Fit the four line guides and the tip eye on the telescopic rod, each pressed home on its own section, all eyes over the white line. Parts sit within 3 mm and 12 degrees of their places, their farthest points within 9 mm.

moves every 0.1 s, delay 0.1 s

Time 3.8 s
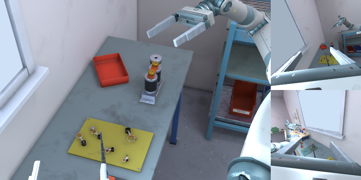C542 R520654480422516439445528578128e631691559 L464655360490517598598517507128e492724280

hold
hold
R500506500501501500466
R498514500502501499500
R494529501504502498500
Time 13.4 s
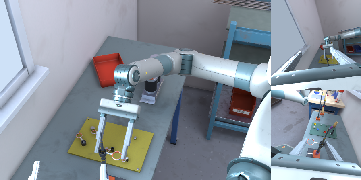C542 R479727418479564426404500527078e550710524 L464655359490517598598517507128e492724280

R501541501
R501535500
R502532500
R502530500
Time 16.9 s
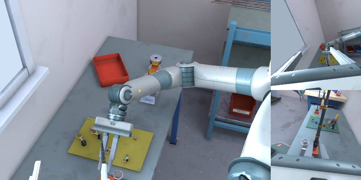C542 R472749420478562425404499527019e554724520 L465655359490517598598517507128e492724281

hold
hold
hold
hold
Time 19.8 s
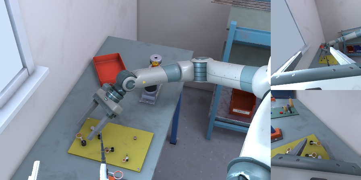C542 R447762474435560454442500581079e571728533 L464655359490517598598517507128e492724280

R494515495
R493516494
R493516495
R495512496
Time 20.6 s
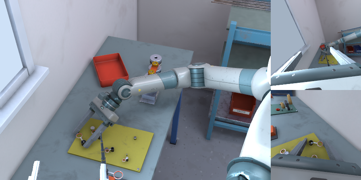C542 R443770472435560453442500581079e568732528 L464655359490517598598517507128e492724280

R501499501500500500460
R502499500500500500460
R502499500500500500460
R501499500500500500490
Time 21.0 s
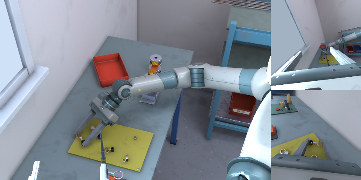C542 R443770472435560453442500581062e568732528 L464655359490517598598517507128e492724280

R501499500500500500490
R501499500500500500490
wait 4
R501495500
R501490500
R501481500
R502474500
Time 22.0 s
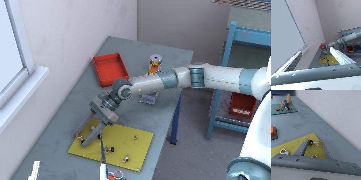C542 R443768472435560454442500581062e568731529 L464655360490517598598517507128e492724280

R503465497
R505457494500501500500
R508451489500502500500
R511446484500503500500
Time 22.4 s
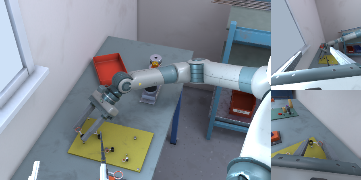C542 R444756471435561454442500582062e567725532 L464655359490517598598517507128e492724280

R514445478500503500500
R516444474499504500500e491474505
R518444471499504500500
R518445470500504500500
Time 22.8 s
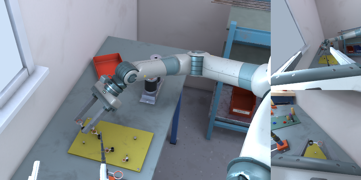C542 R448738463433560457446500584062e564716534 L464655359490517598598517507128e492724280

R519445470500503500500
R518445470500503500500
R519445470500503500500
R519446469500504500500
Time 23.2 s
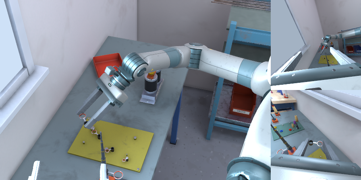C542 R454719453431560460450500587062e559707533 L464655359490517598598517507128e492724280

R520447468500504500500
R520449467500504500500
R522455464500504500500
R523464462500504500500
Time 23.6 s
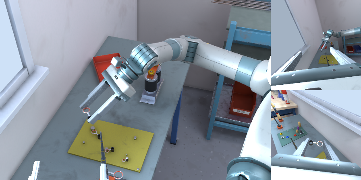C542 R460701441429561464455500589062e551695528 L464655359490517598598517507128e492724280

R523477463500504500500
R521489466
R516499476500502500500
R510504486e494500494
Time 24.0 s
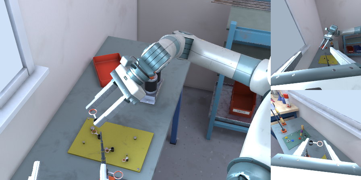C542 R468693429427561467459500591062e544689521 L464655359490517598598517507128e492724280

R505504494e498500498
hold
hold
hold
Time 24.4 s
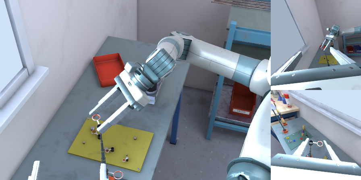C542 R469694426427561468459500591062e543689521 L464655360490517598598517507128e492724281

hold
R502503501
R502508501
R502520501
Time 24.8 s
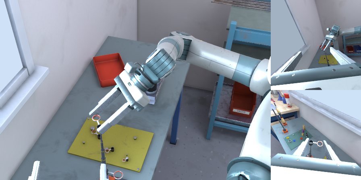C542 R469696426427561468459500591062e543690521 L464655359490517598598517507128e492724281

R501531501
R501544501
R501552501
R502554500
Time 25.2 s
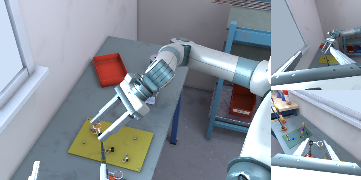C542 R469707426427561468459500591062e545697521 L464655359490517598598517507128e492724281

R502553500e512540501
R502547500e511534500
R502541500e511530501
R502535500e510526500
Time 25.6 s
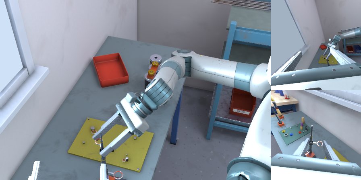C542 R469727426427560468459500591062e550713522 L464655359490517598598517507128e492724280

R501532500e510525500
R501528500e509522499
R501526500e508520499
R502519501e506514499
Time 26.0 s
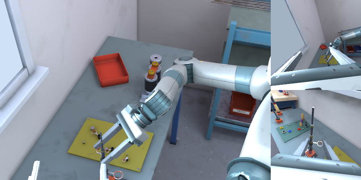C542 R469736426427561467459500591062e552719522 L464655359490517598598517507128e492724280

R501512501e504509499
Re502504500
R501502500500500501510
hold
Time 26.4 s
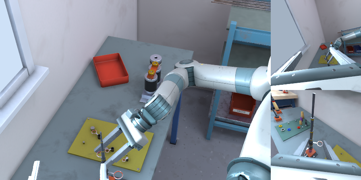C542 R469741426427560467459500591072e554724521 L464655359490517598598517507128e492724280

hold
hold
R501498500
R496496497
R491494494
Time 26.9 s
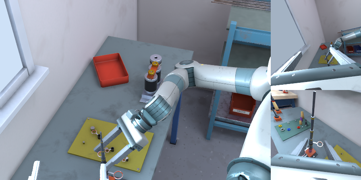C542 R469741426427560468459500591072e554724521 L464655359490517598598517507128e492724280

R496493493
R506495494
R520497498
R528498500e507502506
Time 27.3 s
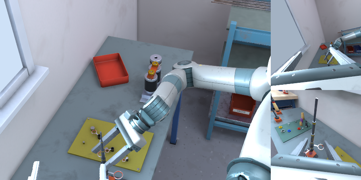C542 R469739424427560468459499591073e552723520 L464655359490517598598517507128e492724280

R533499497e506502504
R533499491
R531499486
R527499483
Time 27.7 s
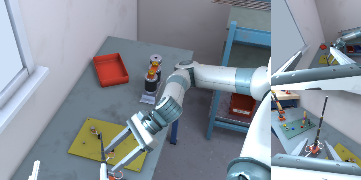C542 R479739422427560468459500591072e554724521 L464655359490517598598517507128e492724280

R519499480
R510500480
R503499484
R501499488
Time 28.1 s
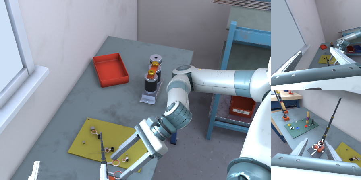C542 R484739415427560467459500591072e551727515 L464655359490517598598517507128e492724280

R501499494
hold
hold
R501499500
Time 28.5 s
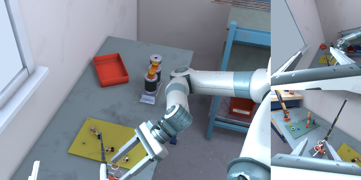C542 R484739413427560468459500591072e549727513 L464655359490517598598517507128e492724280

hold
R500498503
R493491519e507487517
R483485534
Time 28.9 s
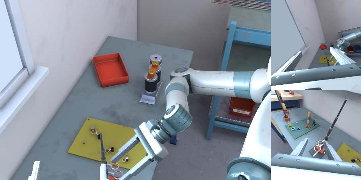C542 R483739415427560468459500591072e550727515 L464655359490517598598517507128e492724280

R470486530
R464493513
R472498499
R485499496
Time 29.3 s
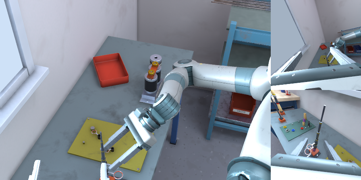C542 R472736422427560467459500591072e551721519 L464655360490517598598517507128e492724280

hold
R502498501500501500460
R502499501500500500460
R502499500500500500461
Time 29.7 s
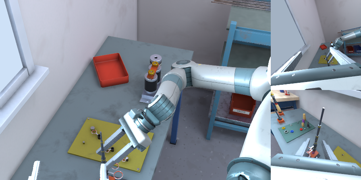C542 R471736422427560468460500591032e550721518 L464655360490517598598517507128e492724280

hold
R501499500
R501503500
R501508500
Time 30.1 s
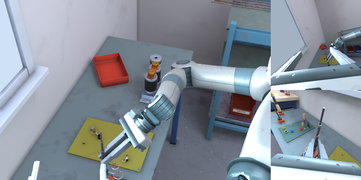C542 R471736421427560468459500591015e550721518 L464655359490517598598517507128e492724280

R501513501
R501516501
R502520502
R501524502e506511500
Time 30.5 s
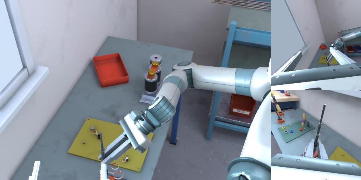C542 R471737421425558467459499591015e552724518 L465655359490517598598517507128e492724281

R501524502e504508500
Re501505499
hold
hold
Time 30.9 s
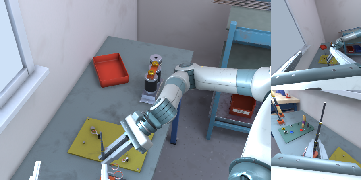C542 R471737421424555466459499591015e553726519 L465655359490517598598517507128e492724281

hold
R501511501
R502500501
R505496502
R509494505
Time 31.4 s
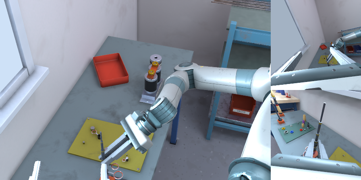C542 R471737421426558467459500591016e551724518 L464655360490517598598517507128e492724280

R516490514501498498500
R520489525501495498540e519483528
R516491539501492498540e531478541
R510494553502490498540
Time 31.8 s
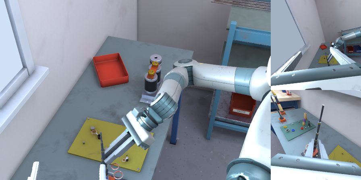C542 R476735426429561465456500590034e557719526 L464655359490517598598517507128e492724280

R500505555501488497516
R491512555502487497500
R486519554502487497500
R484522555502488498500
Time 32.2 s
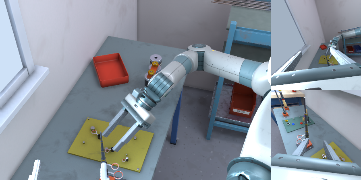C542 R475737445437564456443500582066e571712540 L464655360490517598598517507128e492724280

R483524555502488498500
R482526554502488498500
R482527552502487498500
R482529549502487498500
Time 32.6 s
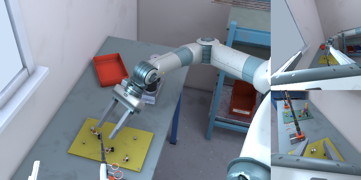C542 R469746464446567449432500573066e577711544 L464655360490517598598517507128e492724280

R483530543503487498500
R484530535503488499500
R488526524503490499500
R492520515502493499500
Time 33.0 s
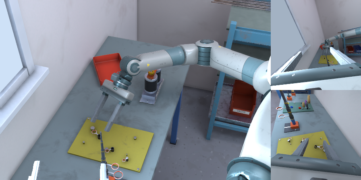C542 R463755477455569444422500563066e574713542 L464655360490517598598517507128e492724280

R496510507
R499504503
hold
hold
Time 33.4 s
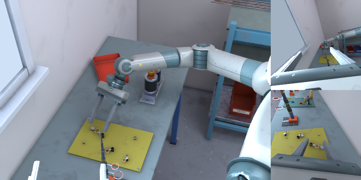C542 R461761481460571442418500558066e571715539 L464655359490517598598517507128e492724280

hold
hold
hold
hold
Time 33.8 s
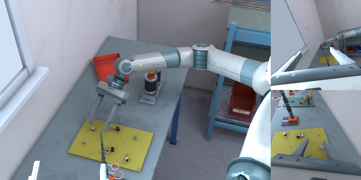C542 R461761481459571442418500558066e571715539 L464655359490517598598517507128e492724280

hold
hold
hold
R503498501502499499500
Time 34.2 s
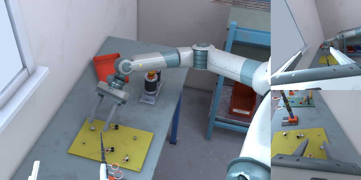C542 R461761481459571442418500558066e571715539 L464655359490517598598517507128e492724280

R504498502504497498500
R507497503508495495500
R510498504512493493500
R512497506516491491500
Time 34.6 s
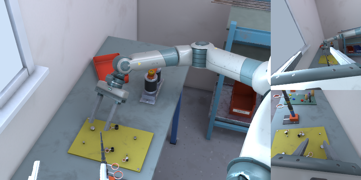C542 R463760482466577446416500554066e568711539 L464655360490517598598517507128e492724280

R514497508518490490500
R515498507519489490500
R515498508519489490500
R515498507520489491500
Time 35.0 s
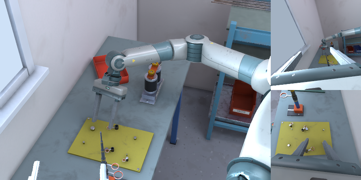C542 R467760484481590461409500542066e561701536 L464655359490517598598517507128e492724280

R514498508520490491463
R514499507521490492500
R514499507521490493500
R514499507521489494500
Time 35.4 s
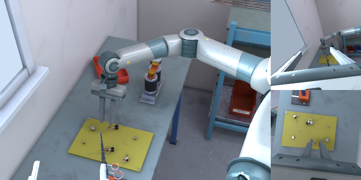C542 R471760486493598480405500532029e556694533 L464655359490517598598517507128e492724280

R514499507521489494500
R514500507521489495500
R513500506521489496500
R513501506521490497500
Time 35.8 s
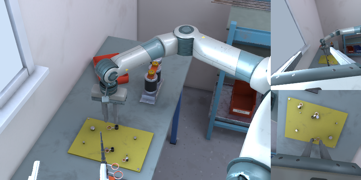C542 R476760489501600508402500518029e548686527 L464655359490517598598517507128e492724280

R512501505521490497500
R510502505520490498500
R508503503518491498500
R506503502514493499500
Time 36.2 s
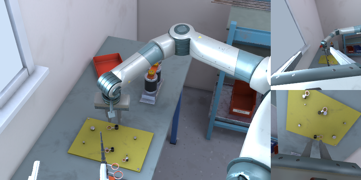C542 R479761490501595532400500506029e544682522 L464655359490517598598517507128e492724280

R504502501510495499500
hold
R501500501503499500500
hold
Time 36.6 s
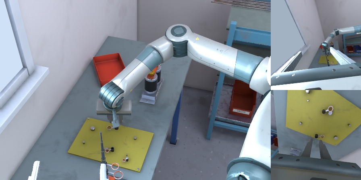C542 R480762491501591541400500501029e542682519 L464655359490517598598517507128e492724280

hold
hold
R502501500
R502504500
R502510500
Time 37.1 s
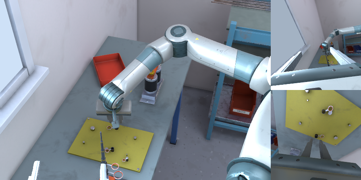C542 R480762491501591541400500501029e541682519 L464655359490517598598517507128e492724280

R502514500
R501516500
R501516501
R501513501
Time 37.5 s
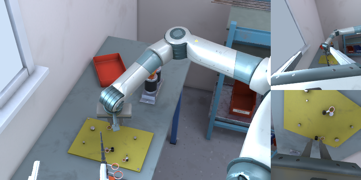C542 R480766491501591541400500501029e541684518 L464655359490517598598517507128e492724280

R502509500
R501504500
hold
hold
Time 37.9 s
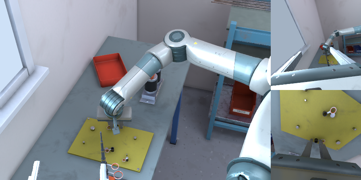C542 R480770491501591541400500501029e541687518 L464655359490517598598517507128e492724280

R501499500500499500471
hold
hold
hold
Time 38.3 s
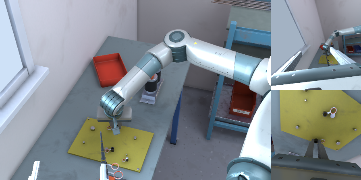C542 R480770491500591541400500501016e541687518 L464655359490517598598517507128e492724280

R501498501
R501496501
R502492501
R502486500499501500500
R502480499498502500500
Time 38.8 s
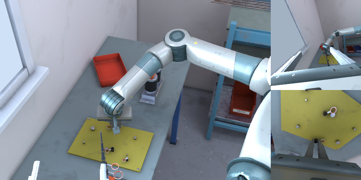C542 R480768491500591541400500501016e541686518 L464655359490517598598517507128e492724280

R501480498494504500500
R501483498491506501500
R502489497487509501500
R502494496484511502500
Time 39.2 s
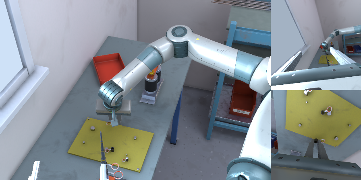C542 R480762490502595532400500507016e544683521 L464655359490517598598517507128e492724280

R502498495482513502500
R502500495481513503500
R502500495481513504500e520512520
R502500495481513505500e522512521
